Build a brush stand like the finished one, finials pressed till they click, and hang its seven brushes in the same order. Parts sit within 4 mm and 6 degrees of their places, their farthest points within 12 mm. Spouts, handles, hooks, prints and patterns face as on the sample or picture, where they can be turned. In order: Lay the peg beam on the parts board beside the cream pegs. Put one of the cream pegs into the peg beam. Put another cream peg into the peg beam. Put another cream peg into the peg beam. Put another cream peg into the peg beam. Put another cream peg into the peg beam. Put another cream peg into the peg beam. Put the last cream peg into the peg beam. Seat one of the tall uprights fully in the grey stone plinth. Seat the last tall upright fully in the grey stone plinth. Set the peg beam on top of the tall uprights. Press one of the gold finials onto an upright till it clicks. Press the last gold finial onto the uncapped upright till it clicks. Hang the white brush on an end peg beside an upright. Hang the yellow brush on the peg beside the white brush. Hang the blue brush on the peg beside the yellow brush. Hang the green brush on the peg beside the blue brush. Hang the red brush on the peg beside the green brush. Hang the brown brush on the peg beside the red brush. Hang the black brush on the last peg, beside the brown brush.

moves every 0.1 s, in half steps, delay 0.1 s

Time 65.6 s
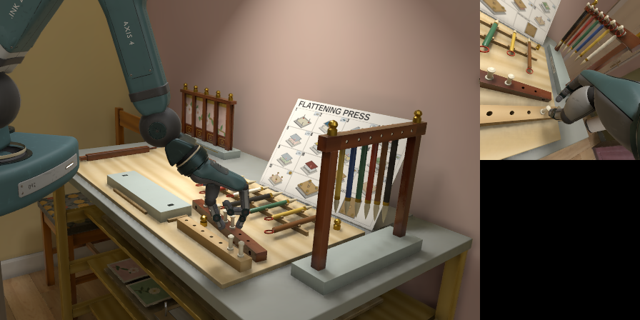C516 R499592461511599500599489502009t515530624i515564626m506543574e432461456

R500506502
R500504500
hold
hold
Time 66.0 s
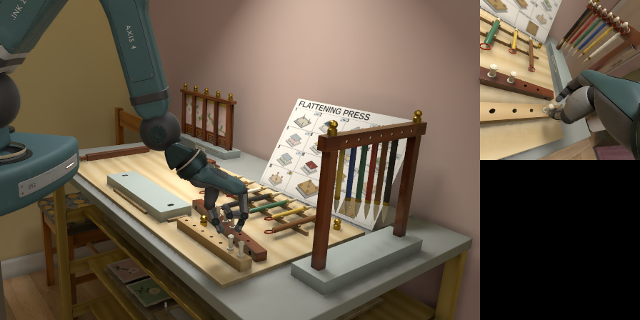C516 R499594461511599500599489502009t515530624i515564626m506543574e433462456

hold
R502512502
R502524502500498500500
R502536502
R502538500t500505500i501494500
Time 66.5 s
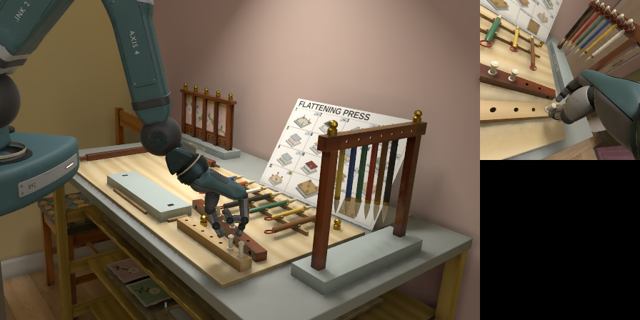C516 R499597461511599500599489503009t515530624i515564626m506543574e436464456

R500528500
R500516498i501494500
Rt500504500i501494500
Rt500504500i500494500
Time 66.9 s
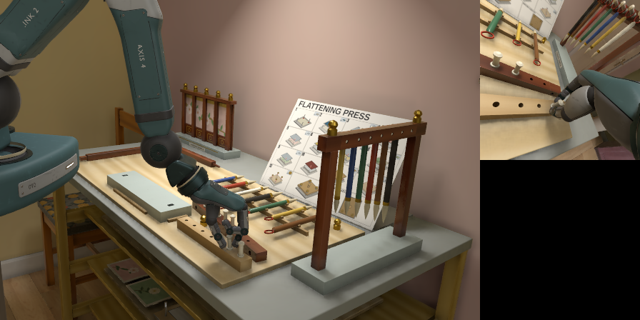C516 R499602461511599500599489503002t515534624i516558626m506543574e442468456

R500500500500500500500t500504500i500499499
Rt500501500i500496499
Rt500505498i501491497m500500499
R500500500t501510496i502486495m500500497
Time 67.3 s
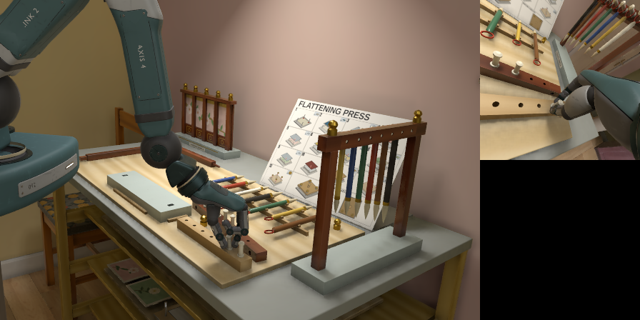C516 R499602461511599500599489503000t515536625i516557626m506543574e442468456

Rt501513495i503484494
Rm500500497
R498496500m500500497
R498482500m500500497
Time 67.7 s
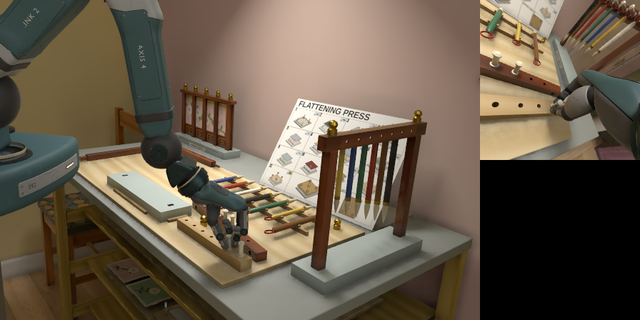C516 R499602461511599500599489503000t515537624i517555626m506543571e442468456

R500464504t501512496m500500497
R506446521500496504500
R516440542499490508500i502486495m500500497
R527462571499484514500
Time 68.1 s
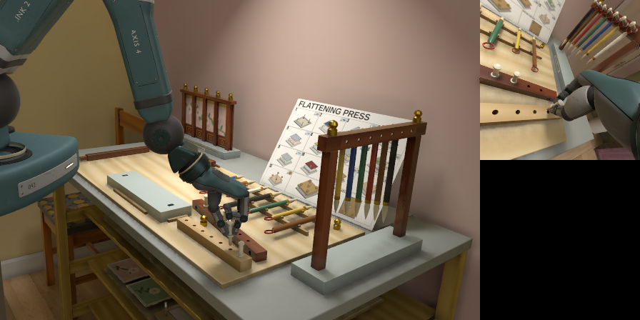C516 R500594464509600500599491505000t515537624i517555626m506543568e436464457

R529494585498480518500t502512496m500500497
R525518573499484514500
R515524548499490508500
R506522525m500501498
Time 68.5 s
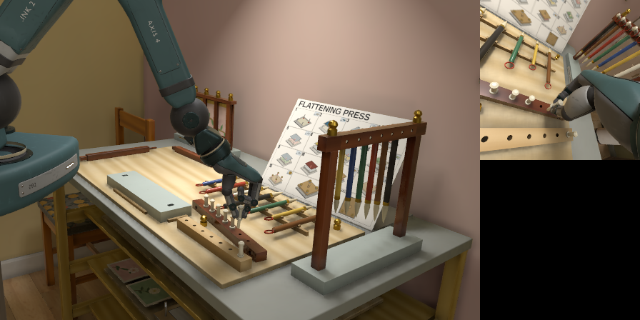C516 R505593478499600500599501517000t515537624i517555626m507544564e434463462

R501516510
R500510504
hold
R500502500500500500500
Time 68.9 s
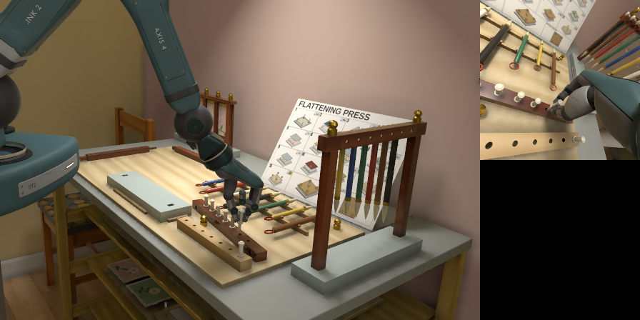C516 R505596480498600500598502518000t515537624i517555626m507545563e438466464

hold
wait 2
R500500500502502496500t502511496i501487495
R498502500503502492500t502510497i501488496
R496506500503500488500t502509497i501489496
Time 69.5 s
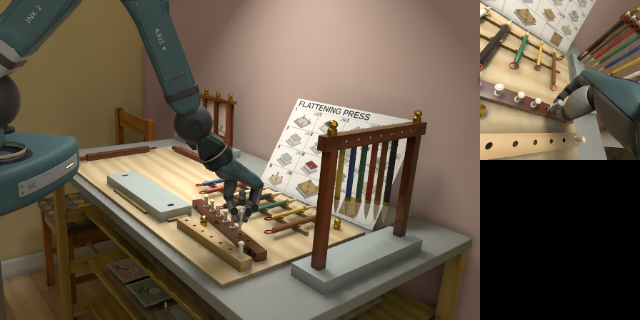C516 R505596480499600500598501517000t515537624i517555626m507545563e438466464

R498506500503500488500i502490496
R500508498
R500510498t502509498
R500512500500500500500i501491497
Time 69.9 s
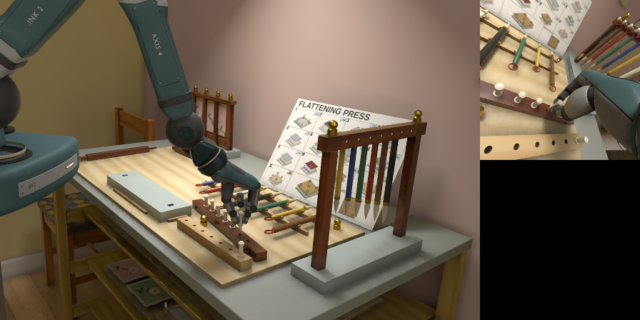C516 R505598480506600502598494517000t515536624i516555626m507545563e439467464

R500510500
R500508500
hold
hold
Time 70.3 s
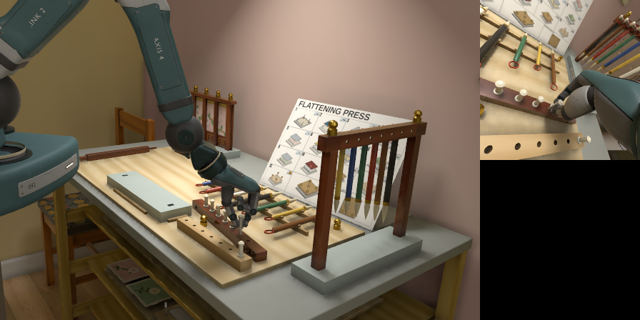C516 R505599480506600502598494517000t516537624i516555626m507545563e440468464

hold
R498512500
R498520500
R498524500
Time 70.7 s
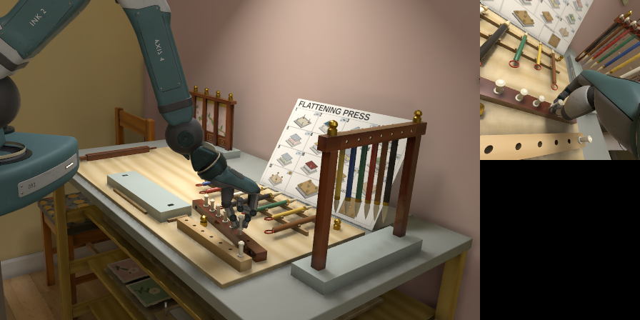C516 R505600480506600502598494517000t516537624i516555626m507545563e441468464

R498524500
R498522500
R496522500498498502500
R496520500t501507497
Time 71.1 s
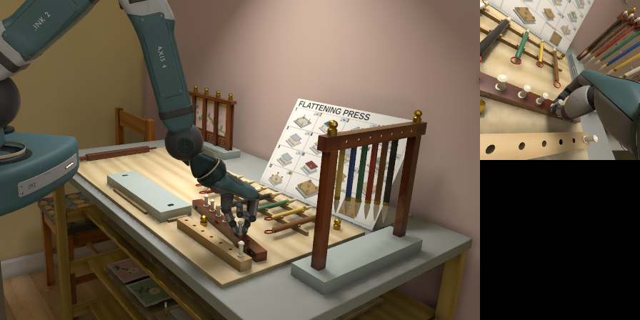C516 R505603480506600502598493517000t516537624i516555626m507545563e444470465

R498520500500500502500
hold
hold
hold
R498508498t500504499i501495498
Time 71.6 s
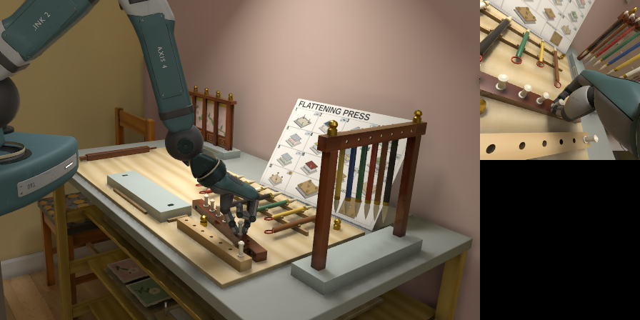C516 R505604480506600502598494517000t515537623i516555626m507545563e444471465

R498500500500500500500t500501500i500500501
R498498500t500498500i500502500
R500498500t500496500i499504500
Rt500492500i498511499m500499503
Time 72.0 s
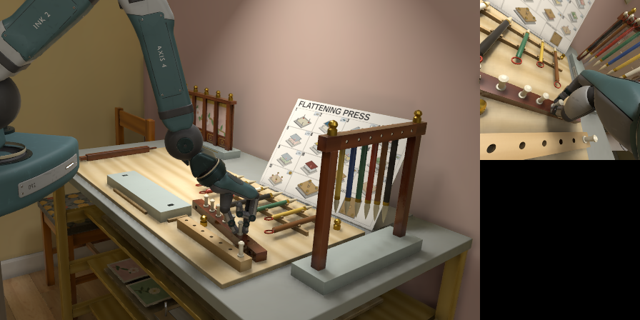C516 R505603480506600502598494517001t515535624i516557627m507545563e443470465

R500498500t500492500i498515499m500499506
Rt500495501i499511499m500499504
Rt500500501i500500499m500500506
R500498500m500500505
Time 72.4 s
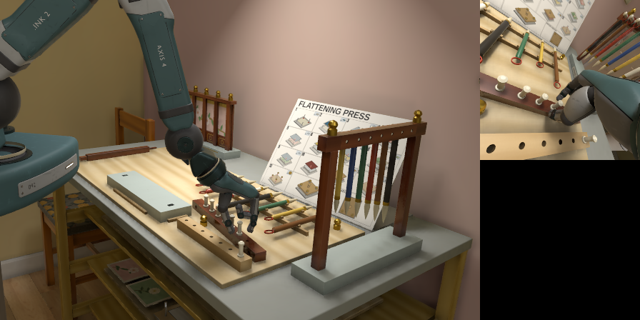C516 R505603480506600502598494517014t515527624i514569626m507543568e443470465

R500488500m500500505
R500472496
R500456480500504500500m500500502
R500446458500510498500
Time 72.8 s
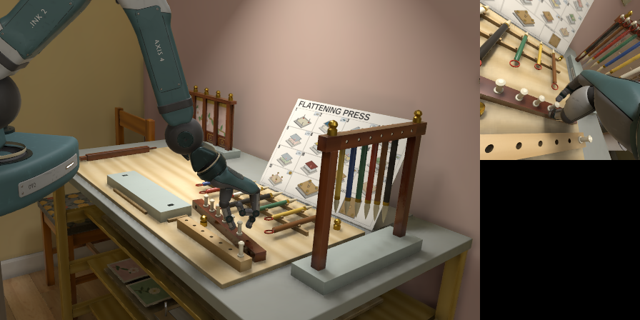C516 R505599480506600502598494517010t515529625i515565626m507543573e441468464

R499454428500516496500
R498468405500522496500
R498482403498522496500
R497492415498518498500
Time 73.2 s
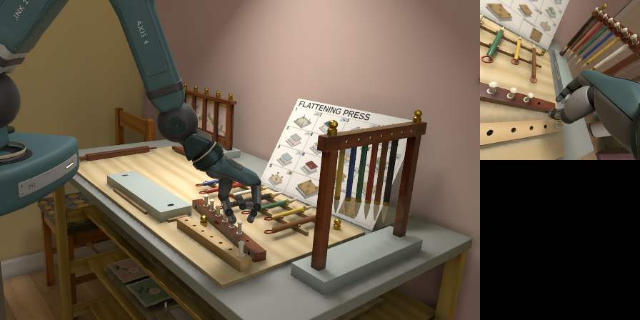C516 R505590465509600501600491504010t515529625i515565626m507543574e433462458

R498506443498512498500
R499518468
R501520486
R501514494500502500500
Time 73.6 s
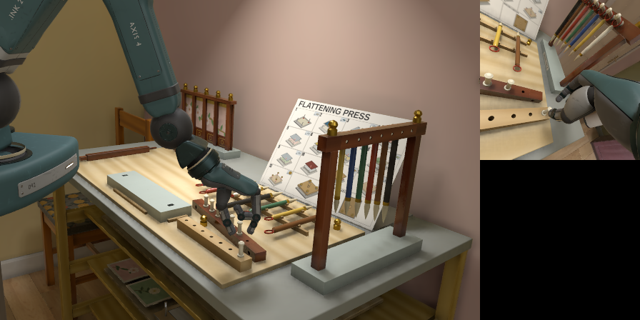C516 R505592455510599500599490497010t515529625i515565626m507543574e434462453

R500506498
R498504500500500500500
R500502500
hold
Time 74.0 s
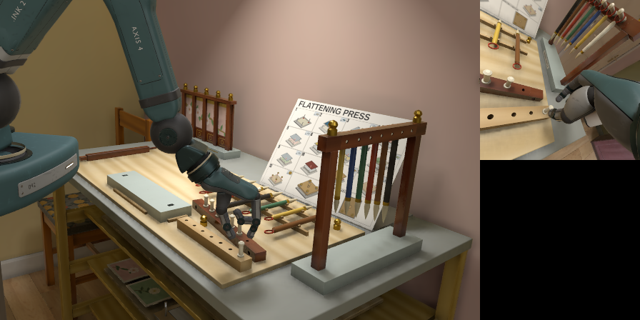C516 R505594455510599500599490497010t515529625i515565626m507543574e435463453

hold
hold
R500512500
R500524500
R500536500
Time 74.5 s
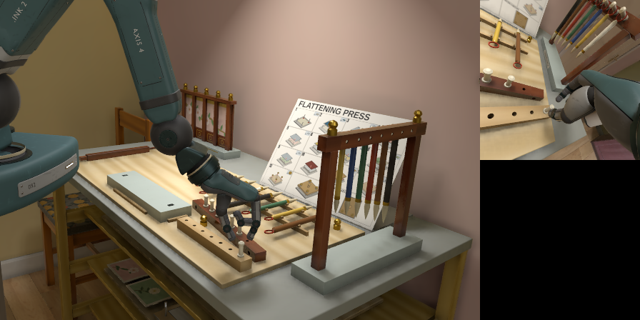C516 R505595455510599500599490497010t515529625i515565626m507543574e436464453

R500540500t500506500i501494500
R500530500
R500516500t500506500i501493500
Rt500506500i501493500
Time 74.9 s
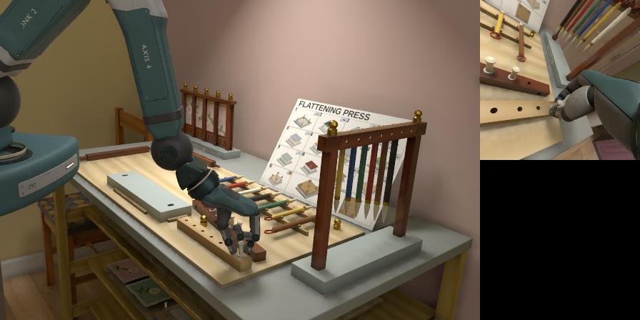C516 R505602455510599500599490497003t515534625i516560626m507543574e442469453

Rt500505500i500494500
Rt500502499i500496499
Rt501506497i501493497
Rt501511496i502489495m500500497
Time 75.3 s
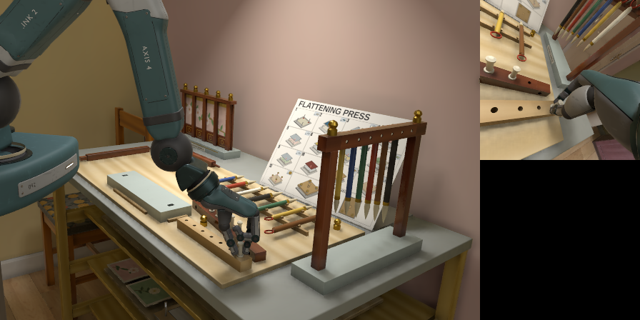C516 R505602455510599500599490497000t515536625i516556626m507543574e443469453

Rt502515495i503486495
Ri502487495m500500497
Rm500500497
R500498500t502513496m500500497
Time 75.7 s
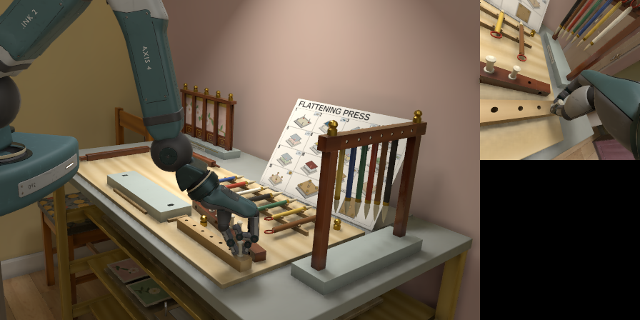C516 R505602455510599500599490497000t515537624i516555626m507543571e443469453

R500484500m500500497
R500466502
R504446519500494502500m500500497
R510440539500490504500
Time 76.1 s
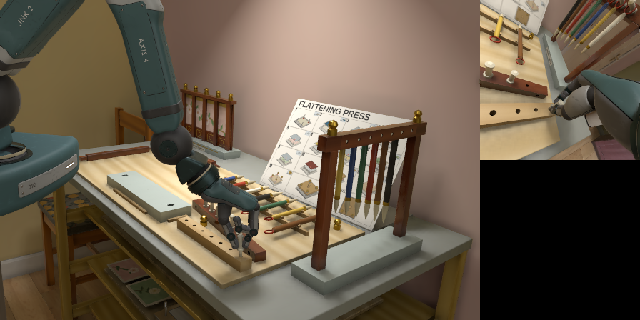C516 R505598455510599500599490497000t515537624i516555626m507543567e440467453

R517460568499484506500
R520490584499480508500m500501497
R519516572499482506500
R511524547500490504500
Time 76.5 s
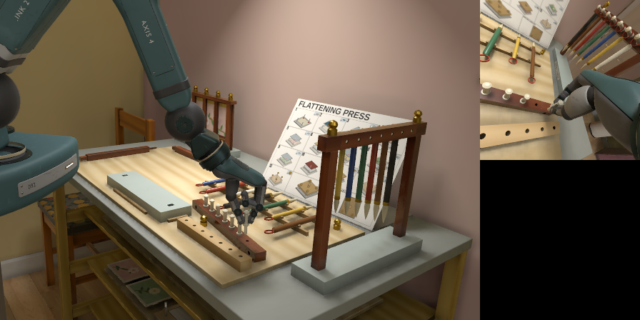C516 R508592469506600500599494509000t515537624i516555626m507544564e434463458

R504522522
R501516508
R500510502500500498500
hold
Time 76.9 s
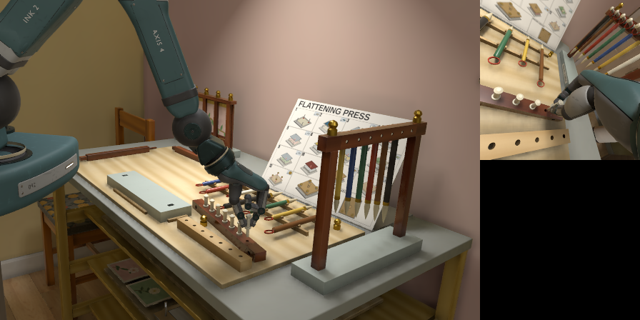C516 R509596473505600500599495512000t515537624i516555626m507544563e438466461

hold
R500500500
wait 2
R500506500
R500510500502502500500t502511496i502489496m500501499
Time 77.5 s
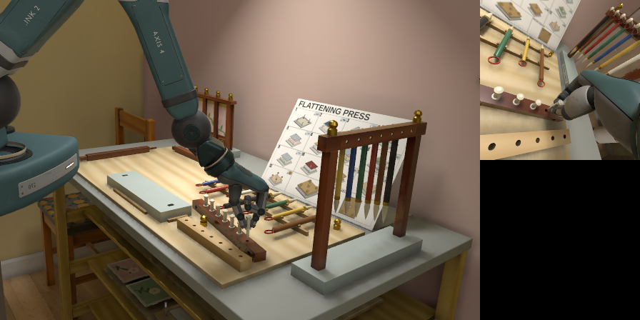C516 R509596473505600500599495512000t515537624i516555626m507544563e439466461

R500512500i502490496
R498512500t502510497i502490497
R498512500t501510497i501491497
R500512500t501509497
